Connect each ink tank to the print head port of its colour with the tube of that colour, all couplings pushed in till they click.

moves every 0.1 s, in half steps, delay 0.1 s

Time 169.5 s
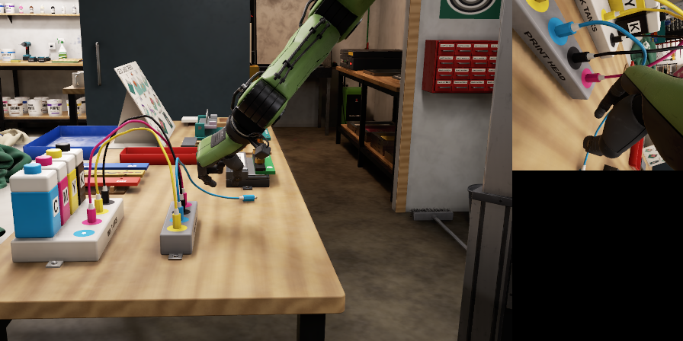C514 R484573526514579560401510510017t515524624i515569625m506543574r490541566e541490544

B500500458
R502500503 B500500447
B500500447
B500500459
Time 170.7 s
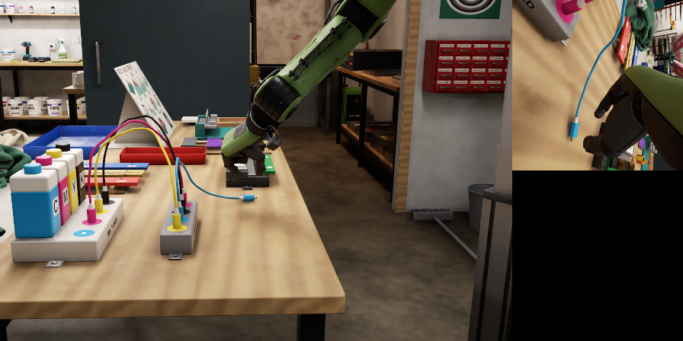C514 R497574548525579556405510528017t515524624i515569625m506543574r490541566e555491555

R491510524510550507500
R490510530513556508500
R492510533514558509500
R491512534514558509500
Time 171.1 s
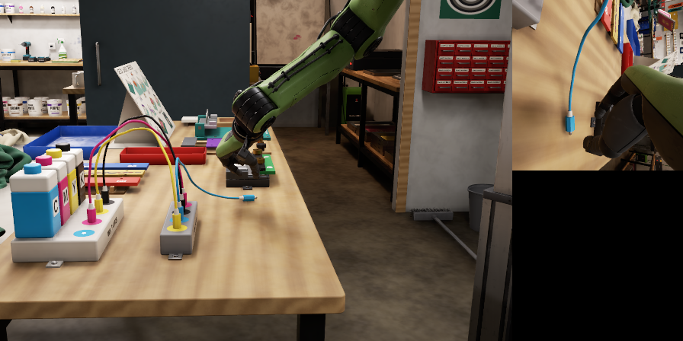C514 R496576553541576551421502561017t515524624i515569625m506543574r490541566e553499547

R494516532512556509500
R494522529509548508500
R498524524506538508500
R499522518505528506500
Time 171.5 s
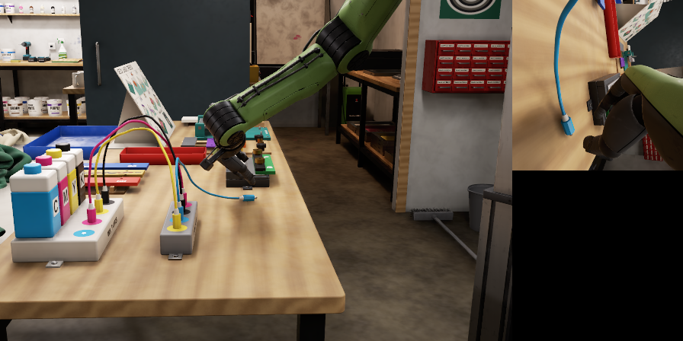C514 R495580559553575538449492586017t515524624i515569625m506543574r490541566e544505536

R500512510502516503500
R501504504
R500500500501500502500
hold
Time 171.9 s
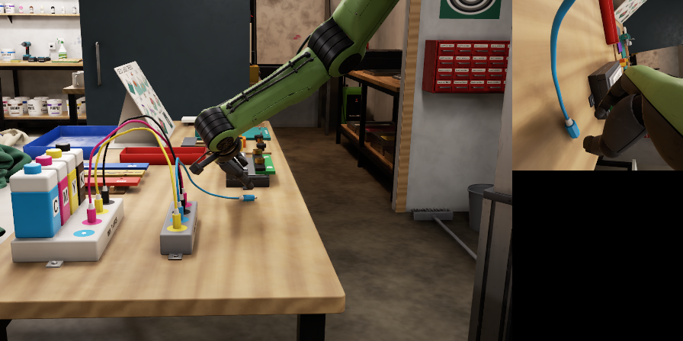C514 R495583561555576533459490591017t515524624i515569625m506543574r490541566e540506531

R500498500
R500502500500498500500i500501500
R493518498493498498500t501506499i501494499
R489536496488496497500t500502500i500498500
R493540498489496496500t501507499i501493499m500500499r500500499
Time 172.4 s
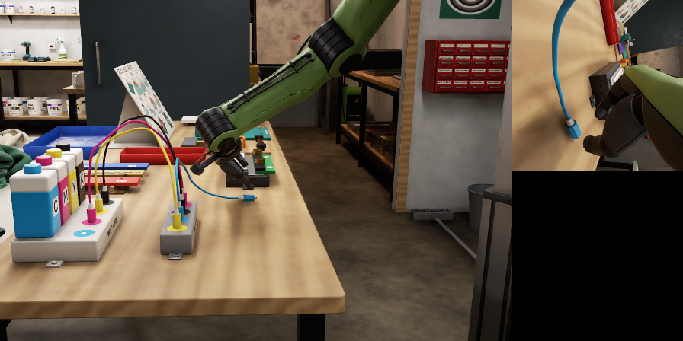C514 R494584561555577533458492590015t515526624i515569625m506543574r490541566e540507530

R504534502491498494500t500498500i500502500m500500501r500500501
R507520502t500498501i500501501m500500501
R504508502
hold
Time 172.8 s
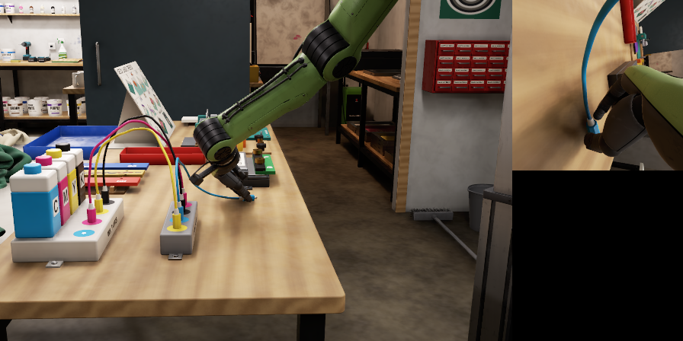C514 R494591561558577528457499590013t515527624i516567625m507543574r490541566e537508525

hold
R499502498t500506500i500494500
R499504498498500501500t500507500
Ri500493500
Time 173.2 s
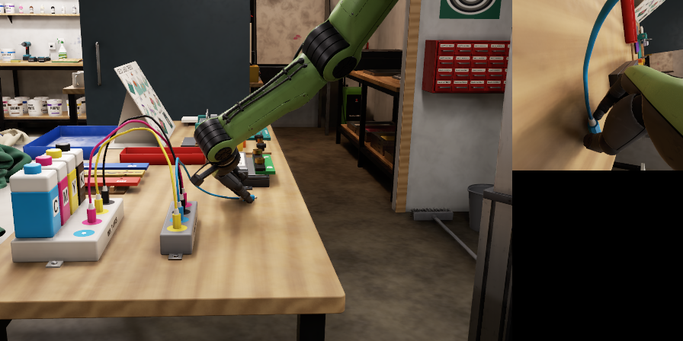C514 R494591561557577528457499590012t515527625i515566626m507543574r490541566e537508525

R500502500t500506500i501493500
Rt500506500i501493500
Rt501504498i501495498m500500499r500500499
Rt501508497i501491496m500500498r500500497
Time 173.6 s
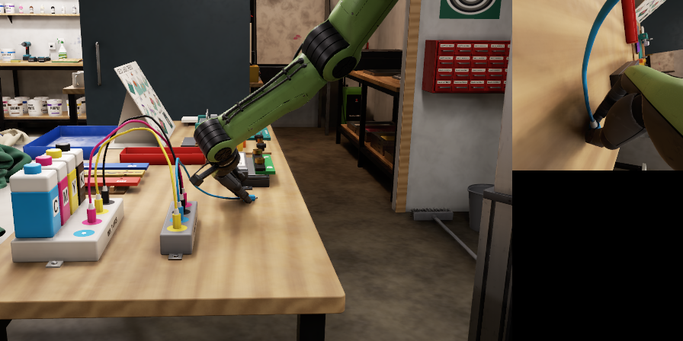C514 R494592561557577528457499590004t515533626i516560627m506543574r490541566e537508525

Rt501512495i502487494m500500497
R500500500t501509497i501492497m500500497r500500497
Rt501506499i501495499m500500497r500500497
R501496502500500497500t501508498i501494498m500500497
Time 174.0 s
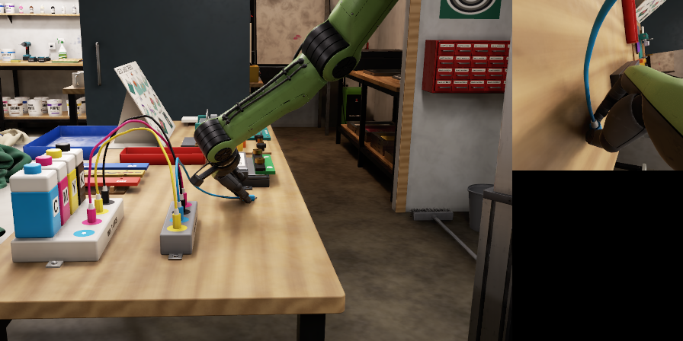C514 R494592561557577528457500590003t515533624i516559625m507544571r490541563e537508525

R508472504508506491500t501509497i501491497m500500497r500500497
R515448504515512486500t501510497m500500497
R516436495517504492500m500500497r500501497
R517432482516490501500t501512497i502489497m500500497r500501497
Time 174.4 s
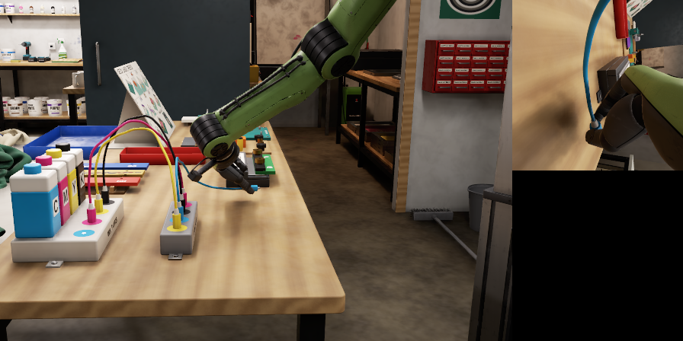C514 R496585561563572530461496592003t515533624i516559625m507544568r490541560e536507526

R518432471511482512500t501514496i502487496m500500497
R516430465510480520500t502515495i503485495m500500497r500501498
R517430460506476528500t502517494i503483493m500501498
R516426455501474532500t502519493i503481492r500501499
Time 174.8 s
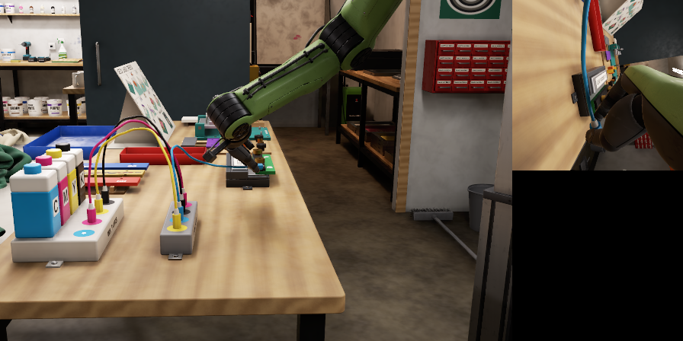C514 R499571556550575543451484585002t515534624i516559626m507544564r490542556e546504539

R517420450498470537500t502519493i503480492m500501499
R518412447493468540500
R519408446488466541500
R519408446486466538500
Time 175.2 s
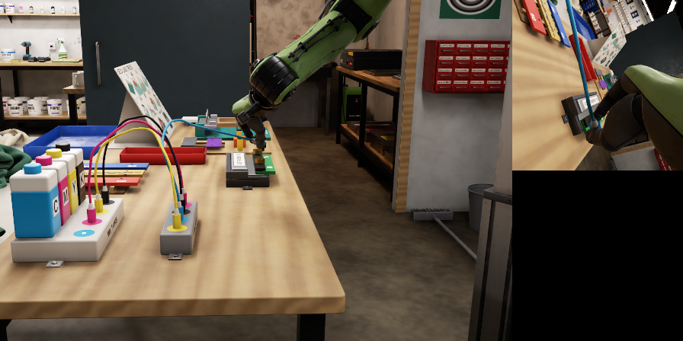C514 R501553546517586548439471574003t515534624i517559626m507545563r490543556e552491554

R517416450486468531500
R513430458486472525500
R509450468490478517500
R508466477493484510500
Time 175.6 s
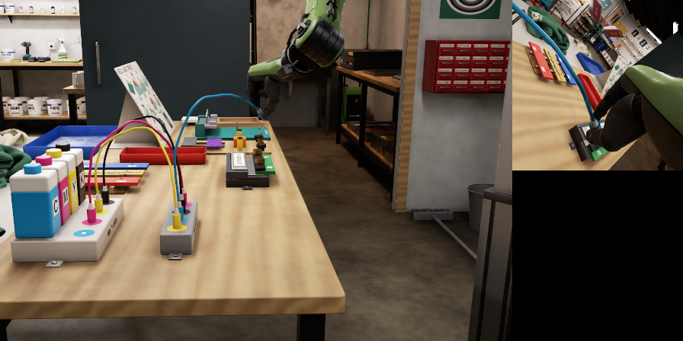C514 R503537537488591540431463562003t515534624i518559626m507545563r490543556e543467563

R505482486496492505500t503516494i501483493
Rt503510497i500489496
R500500500500500500500t503508498i500491497
hold
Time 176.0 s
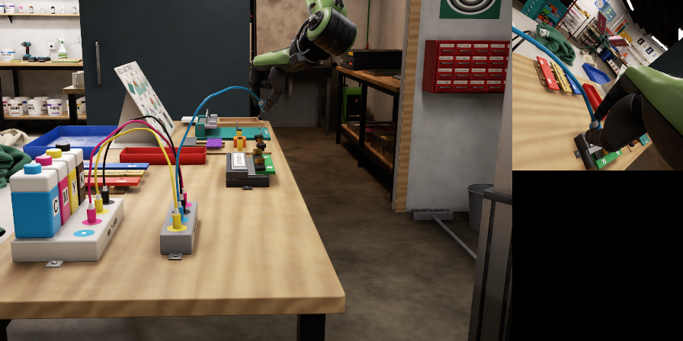C514 R504534534482591538429462559003t516534624i516559625m507545563r490543556e535458562

R500500500t501509497
Rt500510497
B500500501
B498500508
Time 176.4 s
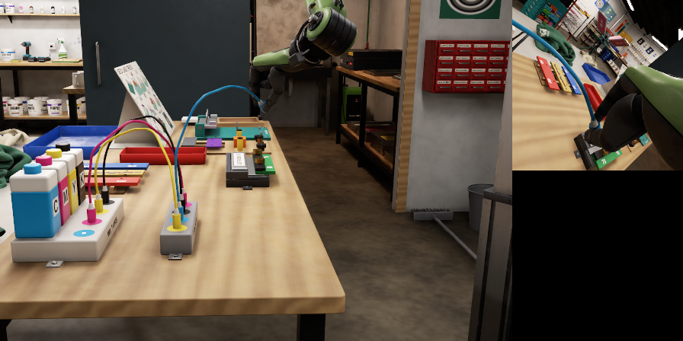C514 R504534534482591538429462559004t517533624i516559625m507545563r490543556e535458562

B495500522
B492500538
R500498497 B490499553
B487499563
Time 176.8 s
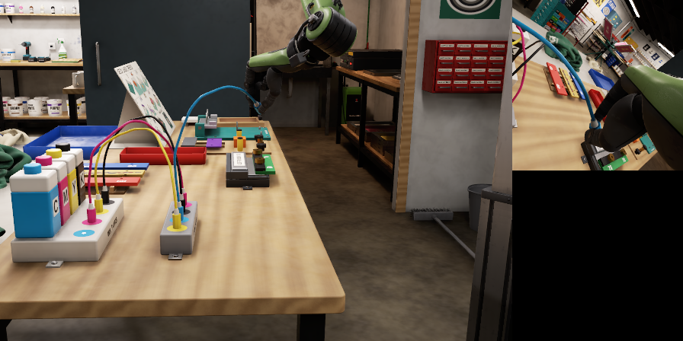C514 R501534527480591536425462554004t516533624i516559625m507545563r490543556e531458558

B485499571
B485499573
R500500500500498500500 B485499573
B486499568
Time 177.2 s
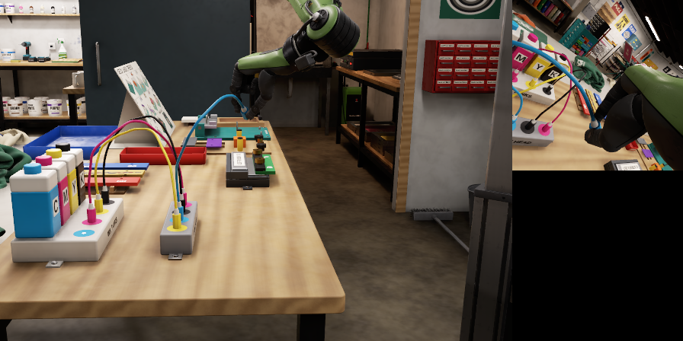C514 R495534506473591531415462537004t516533624i516559625m507545563r490543556e519459544

B487499561
B490499549
R501500502 B493500535
B496500519
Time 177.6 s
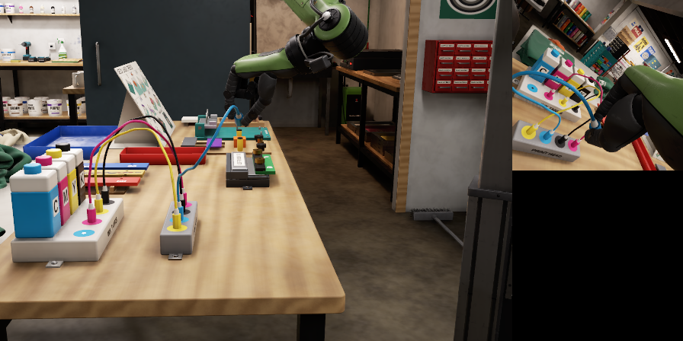C514 R493534489468591526410462522004t516533624i516559625m507545563r490543556e510458529

R501500502
R501500502500502500500
hold
Rt499509497
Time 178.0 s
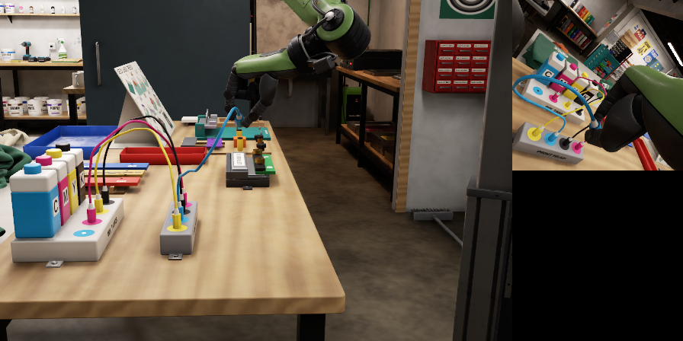C514 R494534488467591526410462521004t516533624i516559625m507545563r490543556e509458526

hold
hold
hold
R500508500e500508500
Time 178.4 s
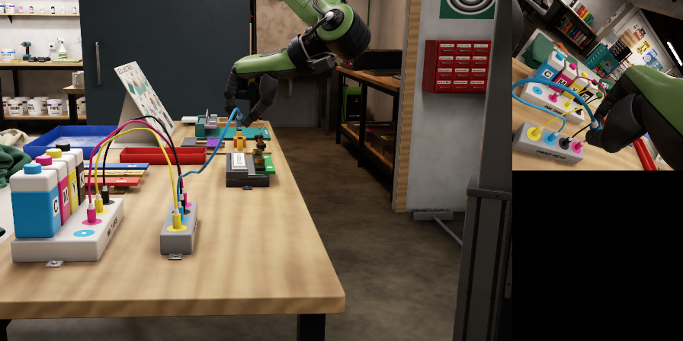C514 R494534488467591526410462521004t515533624i516559625m507545563r490543556e509458526

R500520500e500522500
R502534499e500536500
R502546499e501544502
R502556499e502550503
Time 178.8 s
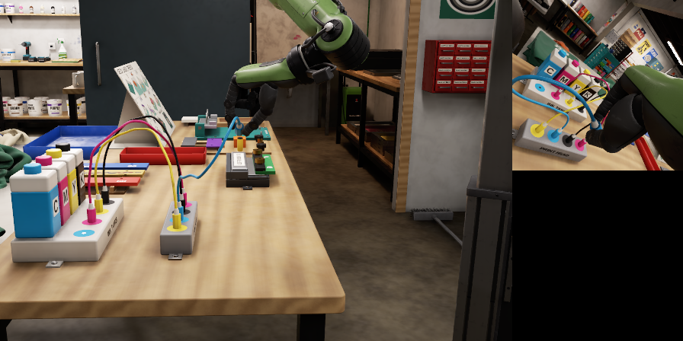C514 R493539488467591526410462521004t515533624i516559625m507545563r490543556e509462526

R502556499e504550505
R502552499e502550503
R502550499e501548502
R502548499e501546502
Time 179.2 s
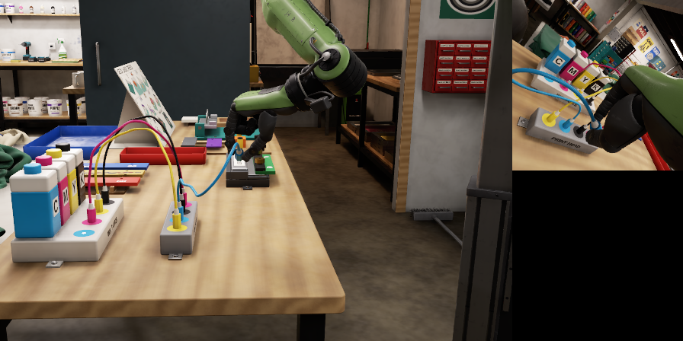C514 R493549488468591525410463521004t515533624i516559625m507545563r490543556e509473527

R502550499e501546502
R502550499e501548502
R502548499e501546502
R503546498e500546500
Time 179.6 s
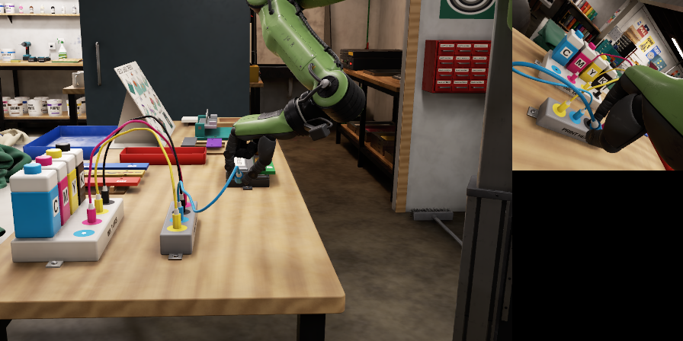C514 R493561488469591526410463521004t515533624i516559625m507545563r490543556e510483527

R503548498e500546500
R502548499t502510497e500546500
R502542499e499544498
R502532499e498538497
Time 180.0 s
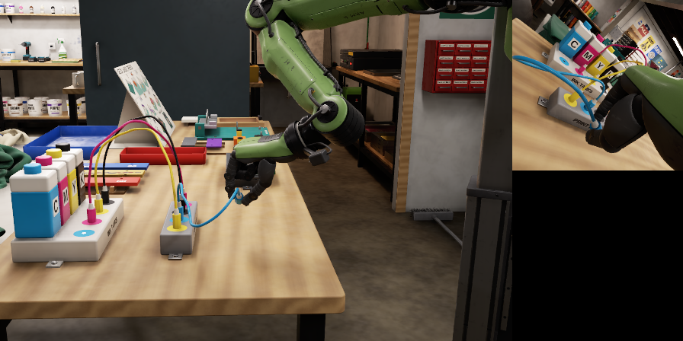C514 R493570488468591526410463521004t515533624i516559625m507545563r490543556e509493527

R502518499e499522498
hold
hold
hold
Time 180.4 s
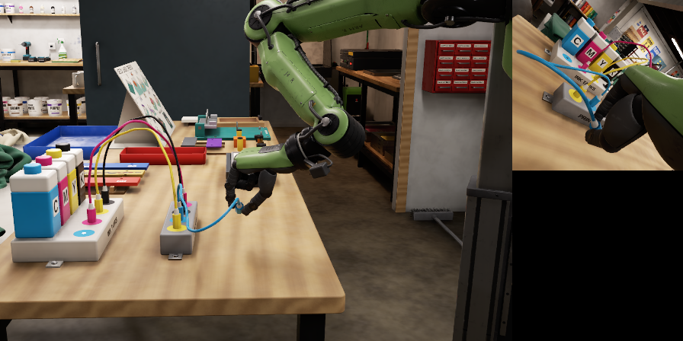C514 R493573488467591526410462521004t516533624i516559625m507545563r490543556e509498526

hold
R497484482490504507500
R491466464482506513500
R475456446476504518500
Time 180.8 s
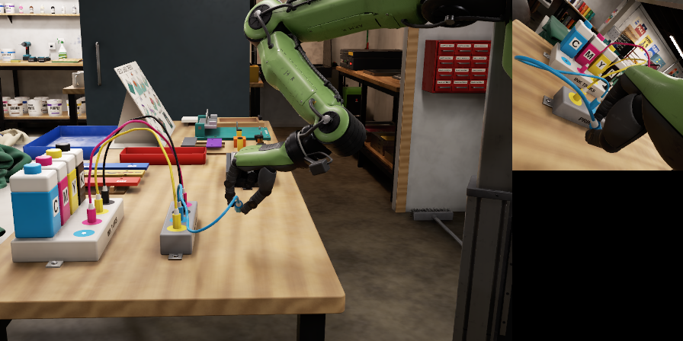C514 R493571485465591522411460524004t516533624i516559625m507545563r490543556e509498526

R462456439474500522500
R447458439468506524500
R440462450464514525500
R440470463462522523500i502490497
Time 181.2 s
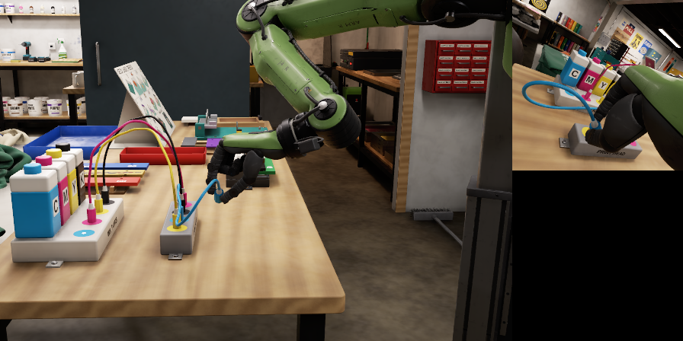C514 R484562472452588505419454537004t516533624i516559625m507545563r490543556e505496521

R445476473462526519500t501512497i502488496
R446484481460530517500t501514496i502486495
R445488486462532516500t501516495i502484494
R443492490465536514500t502518494i503482493
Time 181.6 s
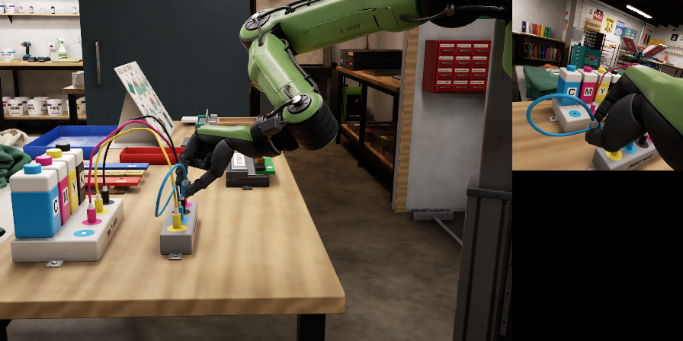C514 R471558466440580493436458564003t515534624i516559625m507545563r490543556e507503521

R441496491467536512500t502516495i503484494
R439500495468538511500t502518494i503483493
R436504501470540510500t502516495i503484494
R430510507472542509500t501514496i502486495
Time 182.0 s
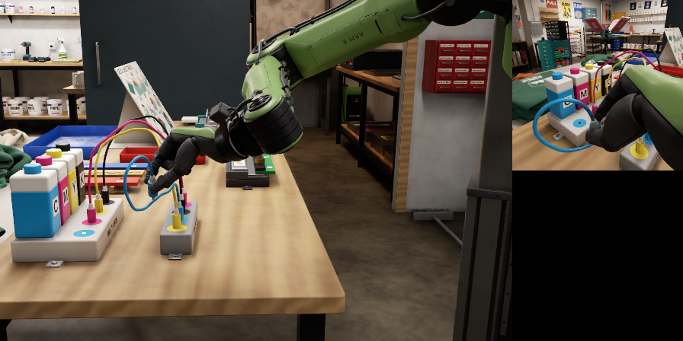C514 R458557465432573492460472587003t515534624i516558625m507545563r490543556e510515518

R424516512473542508500t501512496i502488496
R418522524476544505500t502514495i502487495
R416526535480546503500t502516494i503485494
R419532545484546502500t502518494i503482493
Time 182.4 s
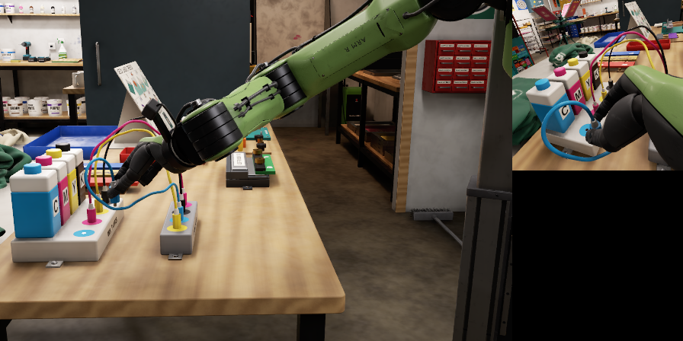C514 R444560468428570500486486598003t515534624i516559625m507545563r490543556e511525509

R427534552487542500500t502520493i503481492
R442534553490532497500
R456532548493522498500t503519493
R477538532497506500500
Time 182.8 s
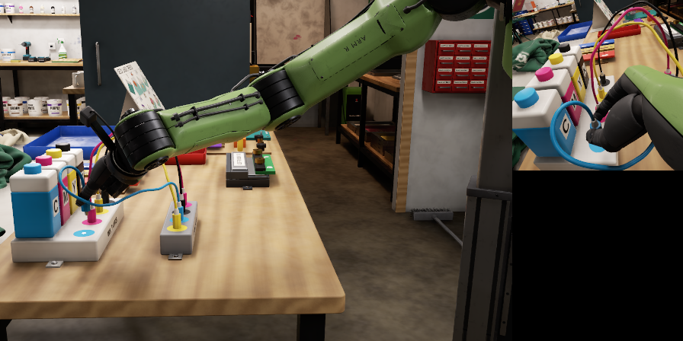C514 R428568479431571515518497598003t515534624i516558625m507545563r490543556e509528497

R492540516500492500500
R501528504500490500500t502517495i502484494
R501510502t502510497i501489497
Rt502509498i501491498
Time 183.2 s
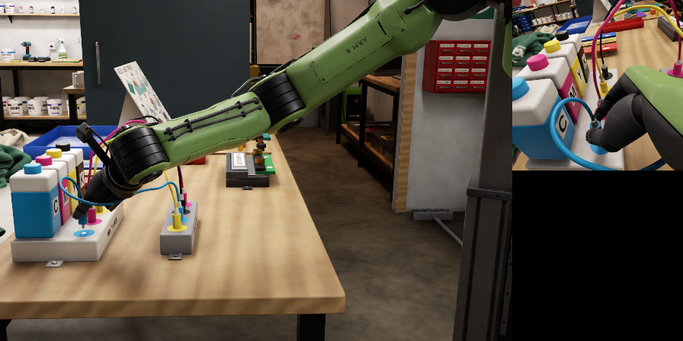C514 R426575482431572512515498599003t515534624i516558625m507545563r490543556e510530497

hold
Ri502490497
hold
R503500500501496502500
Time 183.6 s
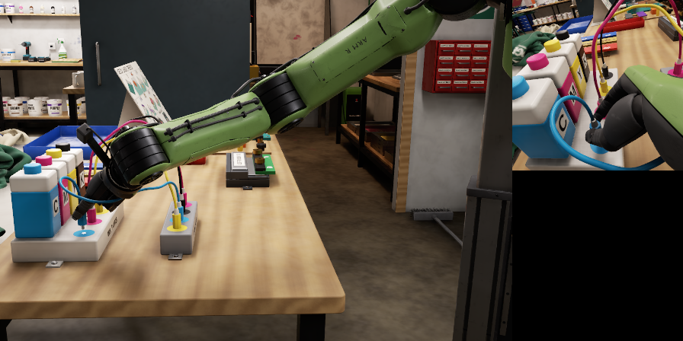C514 R426575482431572512515498599004t515533624i516559626m507545563r490543556e510530497

R504504499501490504500
R503506498
R500506500500496500500
R500506500500496500500
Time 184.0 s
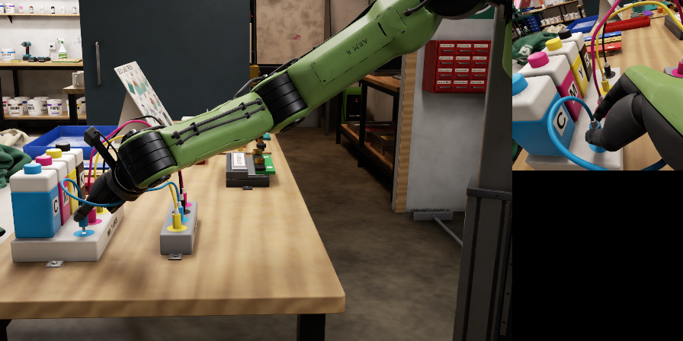C514 R426576482429570510511497599004t515533625i516559626m507545563r490543556e511530499

R500506500
R500506500
R500504500500498500500
hold
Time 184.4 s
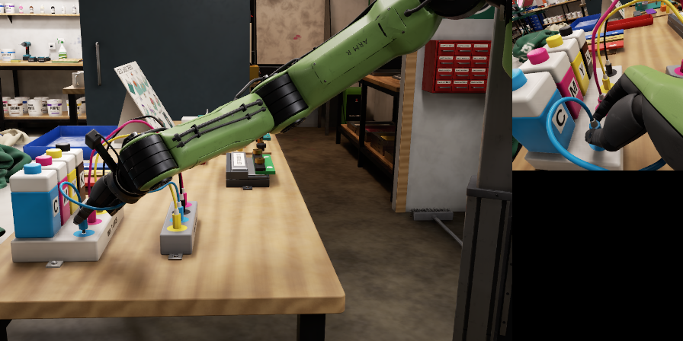C514 R426577482429570508509498600004t516533625i516559626m507545563r490543556e511530500

hold
R500502500t502511497i501489496
Ri501490496
Rt502514496i502487495
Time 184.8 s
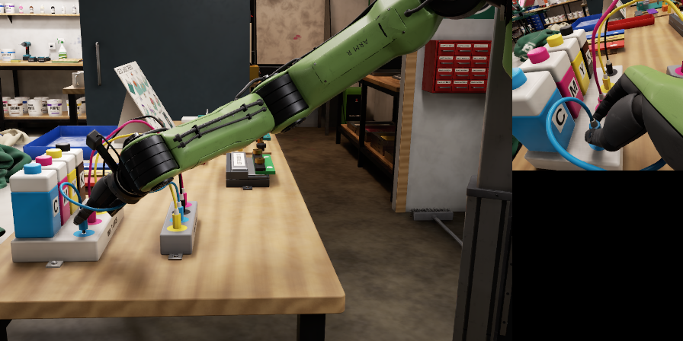C514 R426577482429570508508497600004t516533625i516559626m507545563r490543556e511530500

R502504499500498500500t502520492i503481492
R502508499502496499500t501515495i502486495
R503510500502494499500t501514495
R501510502502494499500t501516494i503483493
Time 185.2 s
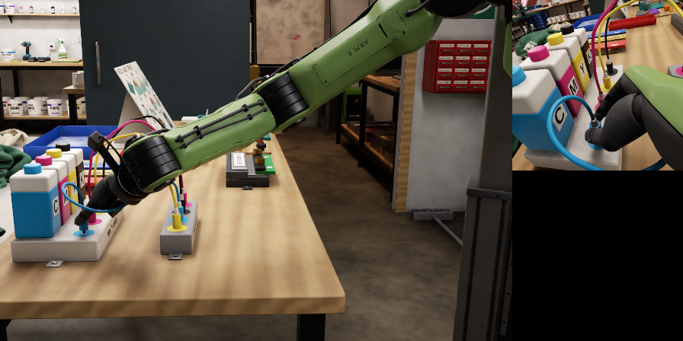C514 R426577482429570507506497600003t516534624i516559625m507545563r490543556e512530501

R500510500t501519493i503480492
Rt501522492i504478491
Rt502525490i505476489
Rt502527489i505474488
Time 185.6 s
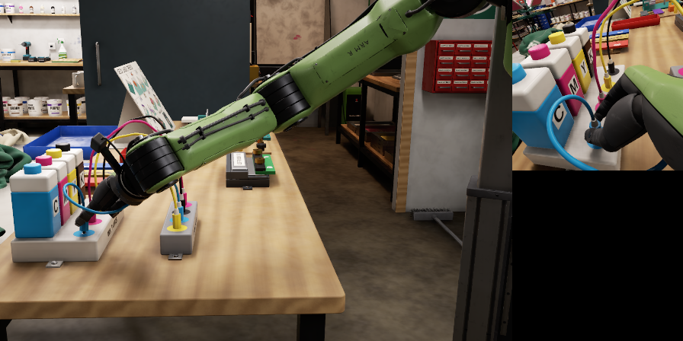C514 R427578482429570506504496600003t517534624i516558625m507545563r490543556e512530502

Rt502530486i506471485
R498512501500496497500t503533484i507468483
R498514501500492497500t503534484i507467482
R498518501500492497500
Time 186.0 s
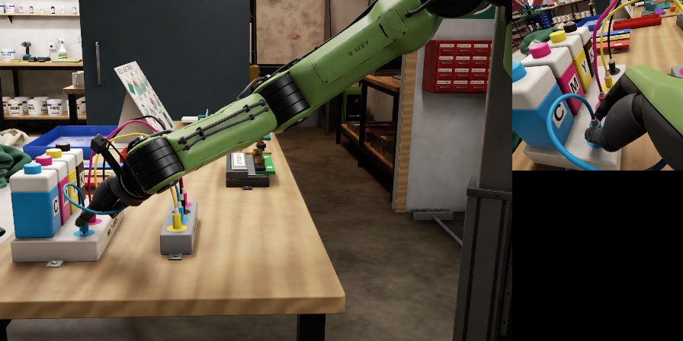C514 R426578482429571505503496600002t517535624i516558625m507545563r490543556e512530502

R498520501502492496500t502533484
R498520501
hold
hold
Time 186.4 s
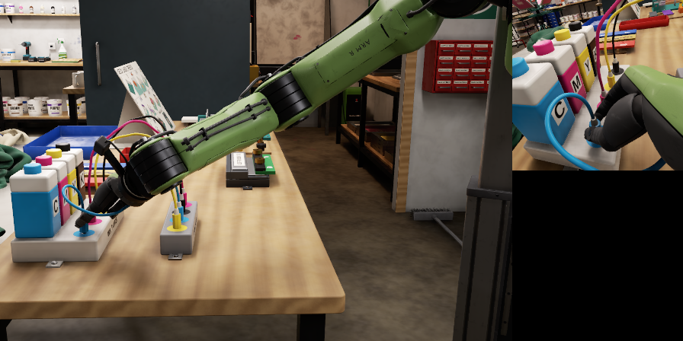C514 R426579482430571503498495600002t518535624i516558625m507545563r490543556e512530503

R498514501499502498500t501520493i504480492
R498510501499504498500t500502500i500498500
R496508501497506500500t500499500i499501500
R497504502497506500500t499498500i497502500
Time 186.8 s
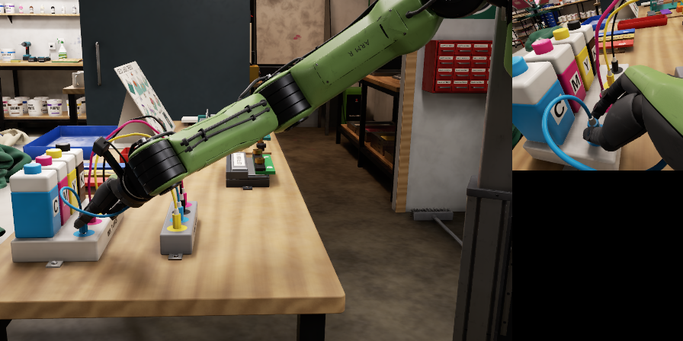C514 R426579482430571503500495600004t519534624i518560626m507545563r490543556e512530503

R498500501498506501500t499497499i499503499
R500494500498506501500i499502499
R502488499495512504500
R503482498495518506500i499501500m500500501r500500501
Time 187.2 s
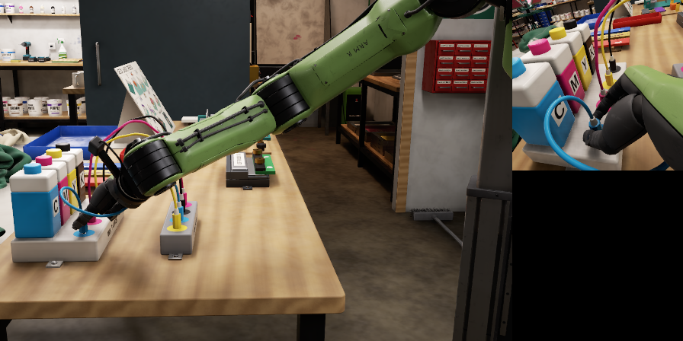C514 R426579482430571505505497600008t518531624i516562625m507545563r490543556e512530501

R503478498498516504500t498499500m500500502r500499505
R504478499501510502500t498500501m500499507
R503486500m500499504r500499505
Rm500497505r500499505
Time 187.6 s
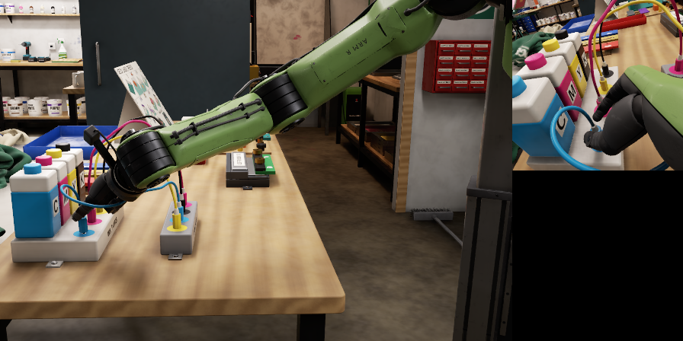C514 R427575482429569511514499599009t516530624i516563625m507544567r490542560e511530499

Rt499500500m499499504
Rr500499503
Rt499504500i500497500m499501504r500499502
Rt499505500i500496500m500501503
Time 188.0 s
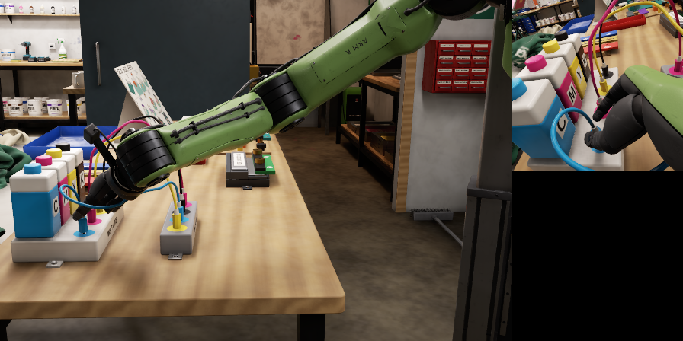C514 R426575482429569511514499599008t515530624i516563625m506543571r490541565e511530499

R500498500t500505500
R497500500t500501500i500499500
Rt500503499i500498499m500500499r500500499
R500500500m500500498r500501498
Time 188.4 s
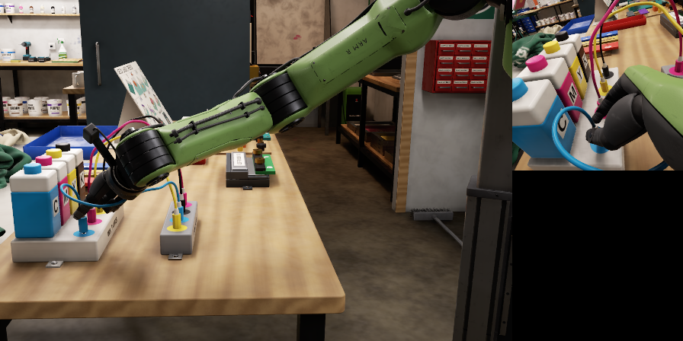C514 R426575482429569511514499599002t515535624i516560625m506544574r490540566e511530499

Ri500498500m500500497r500500497
Rr500500498
hold
Rm500500499
Rr500501499
Rt500503499i500498499
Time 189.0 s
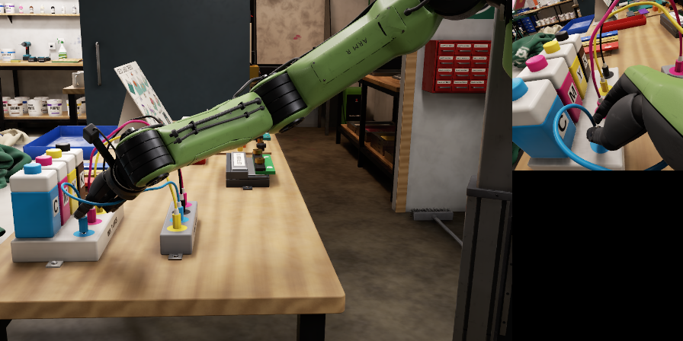C514 R426575482429569511514499599000t515536624i516558625m506544571r490540563e511530499

R502502499i500497499m500500499r500501498
R503504500500500500500t500504499m500500498
R503506500r500500498
R503506500500498500500m500500498
R502510499500496500500t500504499i500496499m500500498r500500498
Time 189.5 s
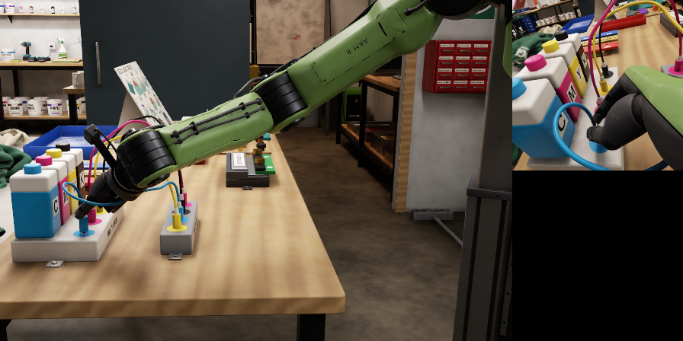C514 R427575482428569511514499599000t516537624i516557625m506544569r490541560e511530499

R500512500502494499500t500506498i501495498m500500497r500501498
R500514500500494497500t500507498i501494498m500500497r500501498
R500516500500494497500t499508498i501493498m500500497r500501498
Rt499509497i501491497m500501498r500501498
